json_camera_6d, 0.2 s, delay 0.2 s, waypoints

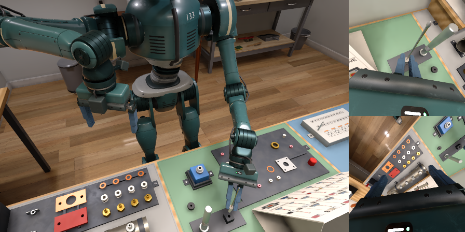R -164 23 562, -1 74 67, 98 13 -12, 110. L 177 276 658, -19 98 -2, -96 -19 22, 12. Base. Camera 1539, 0 -74 -68
{"right": {"position": [-0.164, 0.023, 0.562], "rotation": [0.176, -0.660, 0.730, 0.984, 0.125, -0.124], "gripper": 0.110}, "left": {"position": [0.177, 0.276, 0.658], "rotation": [-0.207, -0.064, -0.976, -0.959, -0.186, 0.215], "gripper": 0.012}, "base": [0.000, 0.000, 0.000]}

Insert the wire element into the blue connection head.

{"right": {"position": [-0.164, 0.022, 0.562], "rotation": [0.176, -0.660, 0.730, 0.984, 0.125, -0.124], "gripper": 0.110}, "left": {"position": [0.159, 0.215, 0.686], "rotation": [-0.444, -0.147, -0.884, -0.787, -0.408, 0.463], "gripper": 0.008}, "base": [0.000, 0.000, 0.000]}
